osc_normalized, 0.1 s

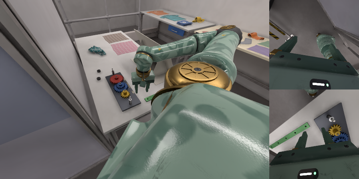R 239 -420 959, 0 0 -100, 80 60 0, 50. L 409 389 1099, 0 -1 -100, 0 -100 1, 110. Base. Head -62 48. Camera 99 -70 1383, 31 -59 -74, -88 -47 0

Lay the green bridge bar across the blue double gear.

[-0.015, -0.020, -0.002, 0.001, 0.000, 0.105, 0.10, 0.000, 0.000, 0.000, 0.000, 0.000, 0.000, -1.00, 0.000, 0.000, 0.000, 0.000, 0.000]
